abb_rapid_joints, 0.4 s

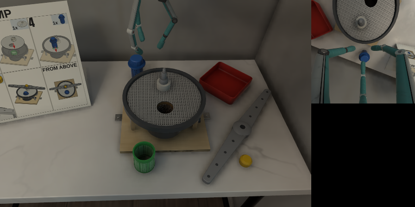R joints 73 44 -90 93 77 -79 -36, 613 -253 180, 1 0 -100, 8 100 0, 52, tips 0 -32 199, 28 16 199, -29 16 199. Torso joints 522. Base. Camera 65 -258 560, 66 -3 -75, -2 -100 1
MoveAbsJ [73.3,44.4,-89.8,92.6,76.6,-78.8,-36.1], vmax, fine, tool0;
g_MoveTo 52.4;
Set_thumb [0.0,-32.1,199.2];
Set_index [28.4,16.2,199.1];
Set_middle [-28.7,16.4,198.9];
Set_torso [522.4];
Set_base [0.0,0.0,0.0];

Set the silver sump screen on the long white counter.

MoveAbsJ [71.2,55.9,-87.6,107.1,75.5,-80.8,-10.6], vmax, fine, tool0;
g_MoveTo 52.2;
Set_thumb [0.0,-32.3,199.0];
Set_index [28.4,16.4,199.1];
Set_middle [-28.7,16.2,199.0];
Set_base [-0.2,0.0,0.0];
